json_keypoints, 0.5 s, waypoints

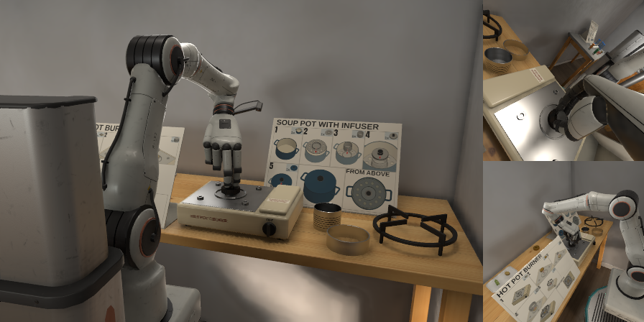R 502 -99 117, 1 1 -100, -96 -27 -1, 20, tips 22 44 177, 33 84 178, 9 85 177, -14 61 80, -31 59 72. Base. Camera -534 -368 451, 94 22 -25, 22 -97 0
{"arm": {"points": [500.8, -100.5, 237.3, 520.5, -93.4, 117.5, 482.5, -104.3, 117.1], "thumb": [22.4, 43.7, 176.7], "index": [33.2, 83.5, 177.5], "middle": [9.2, 85.5, 177.2], "ring": [-14.3, 61.1, 79.8], "little": [-31.0, 59.4, 72.2]}, "base": [0.0, 0.0, 0.000]}

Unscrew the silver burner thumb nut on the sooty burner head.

{"arm": {"points": [501.1, -100.2, 235.6, 503.9, -87.3, 115.7, 497.9, -111.3, 115.5], "thumb": [22.3, 59.1, 172.7], "index": [32.1, 79.1, 176.0], "middle": [8.6, 81.6, 176.0], "ring": [-14.6, 60.8, 79.9], "little": [-30.3, 59.1, 72.7]}, "base": [-0.1, -0.1, 0.000]}
